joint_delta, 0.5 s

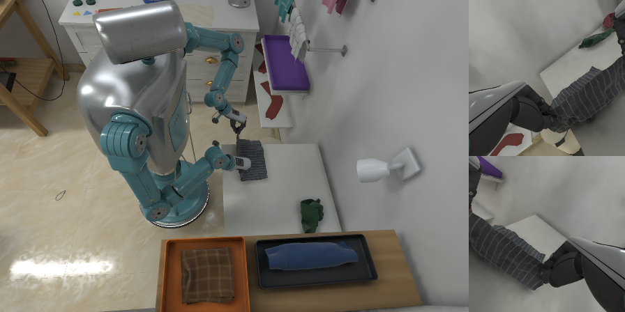R joints 14 18 -41 120 1 -73 37, 412 -54 100, 5 15 -99, 97 22 8, 0, tips 18 42 124, 19 53 126, 5 40 122. L joints 68 44 -113 134 2 -89 120, 366 152 104, 11 -11 -99, -97 -22 -8, 0, tips 15 -38 125, 22 -48 125, 4 -45 125. Torso joints 298. Base. Camera 389 -573 1079, -2 51 -86, 98 16 8

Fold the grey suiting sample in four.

R591447516386589430469500t499516493i500484494m500501500 L542523547424660632433500t503479492i497511496m501505497 B500500500
